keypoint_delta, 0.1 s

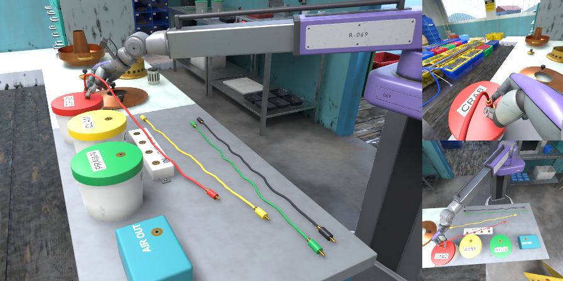R -389 373 1019, -50 75 -44, -58 9 81, 0, tips 17 36 122, 16 60 122, 7 32 69, -8 28 64, -17 31 56. Base. Camera 521, 0 47 88, 100 0 0

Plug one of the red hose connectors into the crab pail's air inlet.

R498510497504502500504502500t503534482i506468486m500500501r500500499l500500500 B500500500
